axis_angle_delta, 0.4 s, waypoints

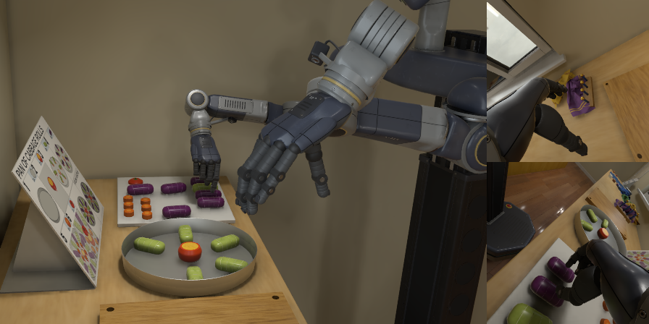R 347 -442 69, 1 1 -100, 9 100 1, 23, tips 16 21 124, 15 73 125, 7 44 74, -10 40 66, -21 39 60. L 580 379 387, 0 0 -100, -100 0 0, 96, tips 15 12 123, 21 -106 124, 4 -106 125, -13 -107 122, -28 -104 102. Base. Camera 946 1008 675, -41 -85 -32, -91 42 5

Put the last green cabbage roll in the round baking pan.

right position: -1.8 -7.9 -0.9; rotation: -0.08 0.03 -1.00 5.1; thumb: 0.0 0.0 0.0; index: 0.1 0.0 0.0; middle: 0.0 0.0 0.0; ring: 0.0 0.1 -0.1; little: 0.0 0.0 0.0
left position: 0.0 0.0 0.0
